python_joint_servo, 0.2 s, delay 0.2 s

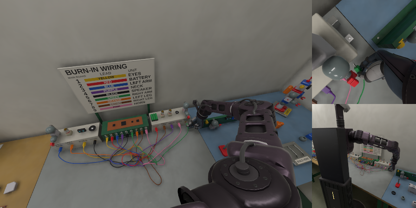R joints 50 69 -90 63 -69 51 -97, 391 -435 56, 13 74 -66, -14 -64 -75, 4, tips 16 30 104, 20 48 106, 7 45 105, -8 36 47, -18 35 42. Torso joints 751. Base. Head -28 46. Camera 121 -42 713, 61 -33 -72, -47 -88 0
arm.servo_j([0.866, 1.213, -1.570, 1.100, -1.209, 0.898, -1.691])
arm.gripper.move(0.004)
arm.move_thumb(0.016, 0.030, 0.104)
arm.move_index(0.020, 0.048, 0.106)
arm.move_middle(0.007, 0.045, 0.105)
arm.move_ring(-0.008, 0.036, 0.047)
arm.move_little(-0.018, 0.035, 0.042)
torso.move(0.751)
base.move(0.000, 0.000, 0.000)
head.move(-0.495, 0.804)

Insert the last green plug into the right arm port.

arm.servo_j([0.891, 1.305, -1.650, 1.341, -1.477, 0.791, -1.373])
arm.gripper.move(0.000)
arm.move_thumb(0.015, 0.053, 0.094)
arm.move_index(0.017, 0.035, 0.101)
arm.move_middle(0.005, 0.035, 0.099)
arm.move_ring(-0.009, 0.036, 0.047)
